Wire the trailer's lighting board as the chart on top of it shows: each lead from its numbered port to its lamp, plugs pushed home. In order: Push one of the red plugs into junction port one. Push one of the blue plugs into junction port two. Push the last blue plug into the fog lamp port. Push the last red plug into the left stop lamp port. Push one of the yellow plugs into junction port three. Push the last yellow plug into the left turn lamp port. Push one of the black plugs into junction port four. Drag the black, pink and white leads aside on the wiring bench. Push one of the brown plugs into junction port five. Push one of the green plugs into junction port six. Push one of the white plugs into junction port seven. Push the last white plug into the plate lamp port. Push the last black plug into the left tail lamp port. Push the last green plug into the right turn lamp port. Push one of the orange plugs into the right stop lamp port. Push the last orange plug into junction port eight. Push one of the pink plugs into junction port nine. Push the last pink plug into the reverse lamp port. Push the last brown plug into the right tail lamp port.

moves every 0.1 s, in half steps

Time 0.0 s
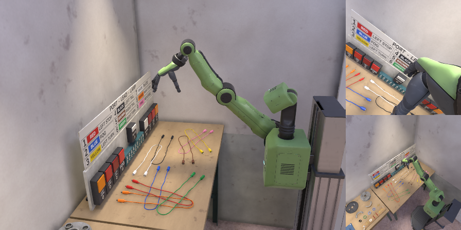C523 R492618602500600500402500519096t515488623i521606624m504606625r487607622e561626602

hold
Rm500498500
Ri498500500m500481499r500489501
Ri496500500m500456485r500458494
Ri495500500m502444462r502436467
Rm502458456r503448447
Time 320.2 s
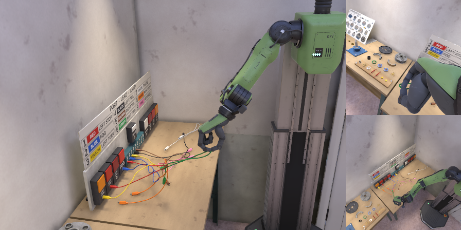C523 R532642493499596473400499502000t517537606i519550608m507545563r490544555e564621575

R511490497501494503500
R512490496499494502500
R512490496499494502500
R512490496
R511490497499496502500
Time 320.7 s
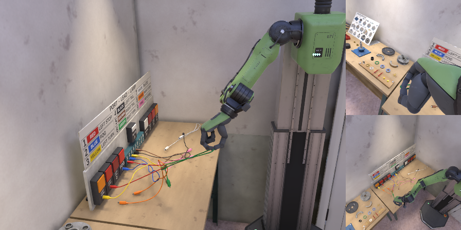C523 R534640492499596473400498497000t517537606i519550609m507545563r490544555e565622575

R512490496499494502500
R512488496499494502500
R513488494499494502500i502490493
R503500499500500500500
hold
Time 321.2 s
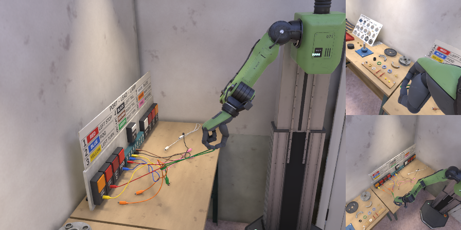C523 R535640492499596473400497494000t517538607i519551609m507545563r490544555e565622576

hold
hold
hold
hold
hold
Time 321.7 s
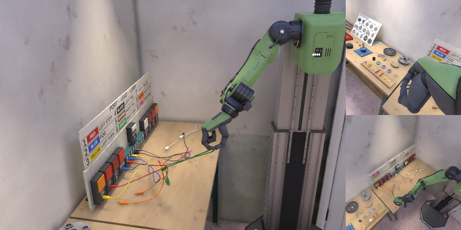C523 R535640492499596473400497495000t517538607i519550609m507545563r490544555e565622576

hold
R504496498
hold
hold
hold
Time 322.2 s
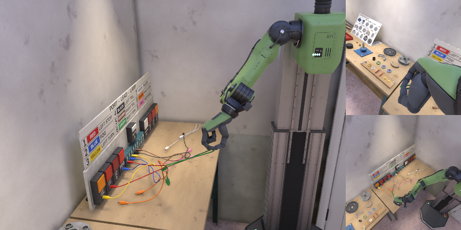C523 R535640492499596473400497495000t517538607i519550609m507545563r490544555e565622576

hold
hold
hold
hold
hold
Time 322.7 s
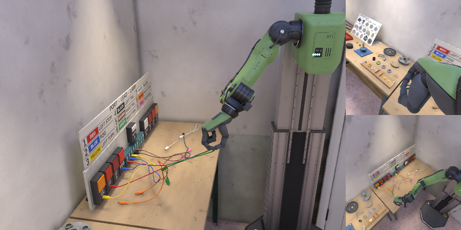C523 R535640492499596473400497495000t517538607i519550609m507545563r490544555e565622576

hold
hold
R504494498
R505494496499498502500
R508494495500496500500
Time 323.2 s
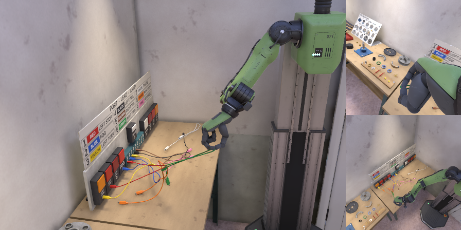C523 R535640492499596473400497494000t517538607i519550609m507545563r490544555e565622576

R511494497502496501500
R512494496500496500500
R512494496500496500500
R513492494500496500500
R513490494499496502500
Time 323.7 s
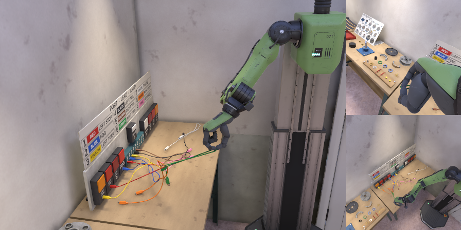C523 R536640492500597474400497491000t517538607i519551609m507545563r490544555e566622575

R504496498500500500500t501508495
hold
R504494498499500502500
hold
hold
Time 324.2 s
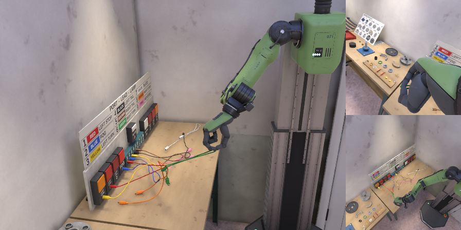C523 R536640492499597474400497491000t517539606i519551609m507545563r490544555e565622576

hold
hold
hold
hold
R489490510504500505500
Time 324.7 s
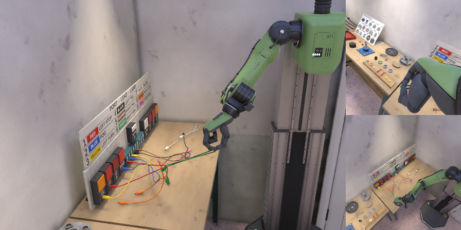C523 R536640492499597474400497491000t517539606i519551609m507545563r490544555e565622576

R473488523506502509500
R466492531507502511500t501507496
R463494533509502513500
R463492533510502511500
R463492533510502511500
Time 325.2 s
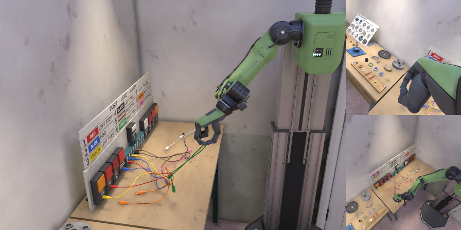C523 R527638499489598481401488492000t517538606i519550609m507545563r490544555e559618581

R464488534509500513500
R467486534509500513500
R469482535510500514500
R469482535509498515500t501506497i502491493
R472480534509498515500t501504498i501493495
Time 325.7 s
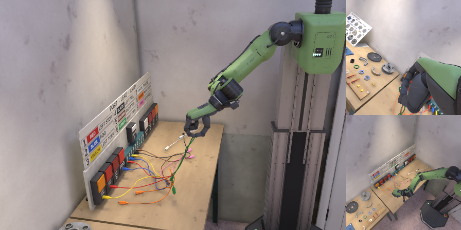C523 R517634509477597490403476490000t517538606i519550609m507545563r490544555e552612589

R473480535509498515500t500503498i501494495m500500501r500499501
R473482535512498515500
R473484535512498515500t501504498m500500502r500499502
R472488537514498516500
R474490538515498514500
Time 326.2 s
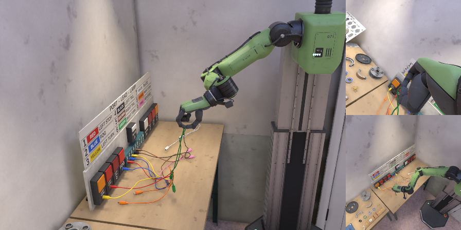C523 R508630519463593499408464485000t517537606i519550609m507545564r490542557e545603598

R474492538515500514500
R474494538516500512500
R474494538518500513500
R475492536518500513500
R484494521
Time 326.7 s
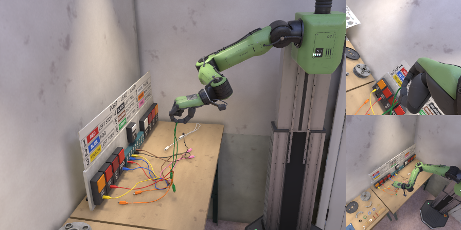C523 R501628530452587513413455478000t517537606i519550609m507545565r490542558e540593604

R496498507
hold
hold
hold
R500498500500500500500
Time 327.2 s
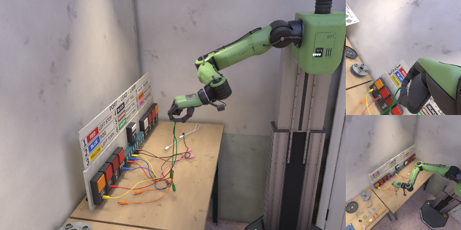C523 R500627531451586514414454478000t517537606i519550609m507545565r490542558e539592604

hold
hold
hold
R480502509496512500500
R458504518490524501500
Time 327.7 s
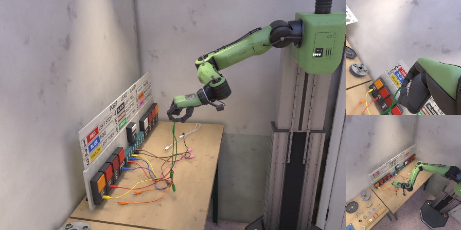C523 R498627532451586515413454482000t517537606i519550609m507545565r490542558e539592604

R447506521490526501500
R446508518490524501500
R447510516488522500500
R451512514487518501500
R458522514487518499500
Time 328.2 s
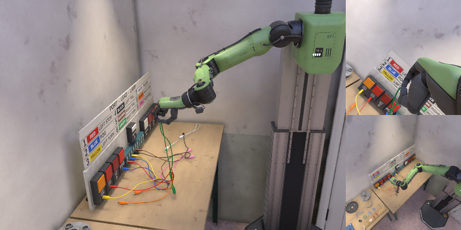C523 R484631536455588516412453506000t517537606i519550609m507545565r490542558e540594601

R471532512484520495500
R499538509484522492500
R524540503488518490500
R539536498492512490500
R544532497494508491500
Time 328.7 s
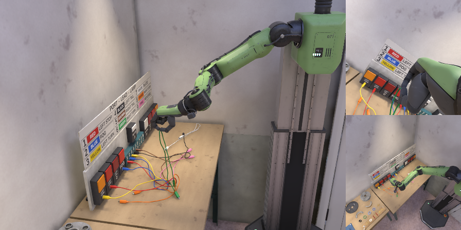C523 R485641538464593512411462527000t517537606i519550609m507545565r490542558e544601598

R547530496495502492500
R544530497497496493500m500499500
R544532497499490494500
R545532495499490494500
R547532496497490493500
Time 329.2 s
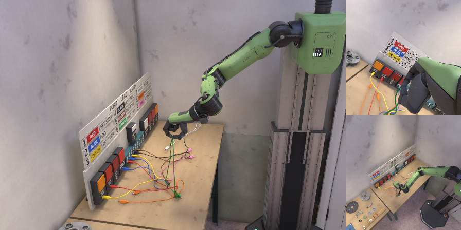C523 R498650537469595507408468524000t517537606i519550609m507544565r490542558e547607601

R544532497497492493500
R543534496496494491500
R543536496495496490500
R542536498495500490500
R542536498495500490500
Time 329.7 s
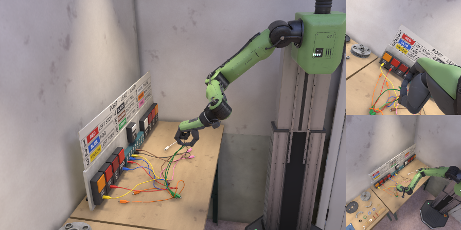C523 R510659536476597502405477521000t517537606i519550609m507544565r490542558e552612604

R541538495495500490500
R541538495493502489500
R541538495493504489500
R538538496494502487500
R538538496496502488500
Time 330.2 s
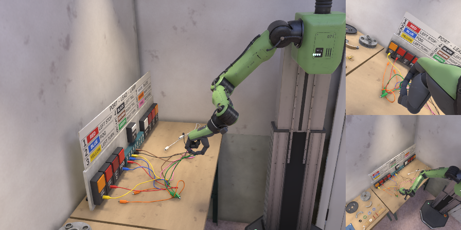C523 R521670535487599497403488523000t517537606i519550609m507544565r490542558e558619605

R538538496496502488500
R538540496493502489500
R537540497493502489500
R536542499495500490500
R536542499495500490500
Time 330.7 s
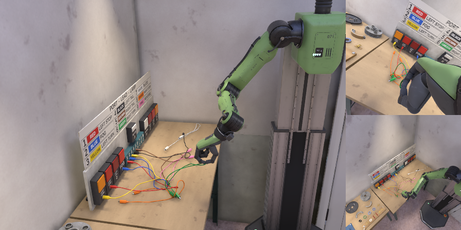C523 R531681534497600492403499525000t517537606i519550609m507544565r490542558e565625606

R536542499495500490500
R533540500495500490500
R522524499
R508506498499500497500
hold
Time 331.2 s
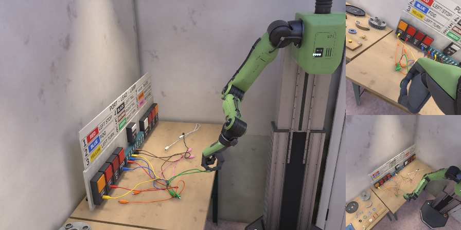C523 R538688534504599489403507525000t517537606i519550609m507544565r490542558e570628606

R500500500
hold
R500500500
R489492498501500503500
R469480493500500507500
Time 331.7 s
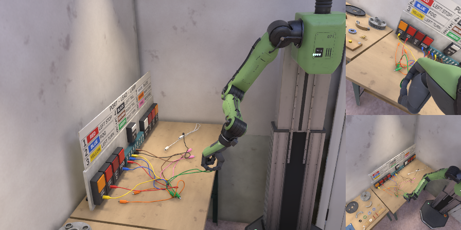C523 R537688533503599489403506525000t517537606i519550609m507544565r490542558e570628606

R455470488498502511500
R448468489498502511500
R450468490500502512500
R450466490500502512500
R450466492498502511500
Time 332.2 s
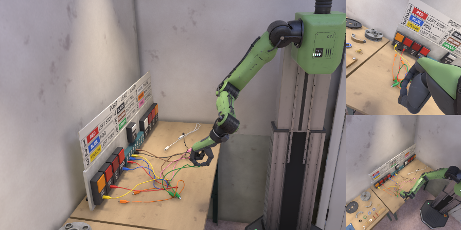C523 R524679530493599488404497527000t517537606i519550609m507544565r490542558e563623603

R449466491498502511500
R449466491498502511500
R449470491498504511500
R446472492498504511500
R446472492498504511500
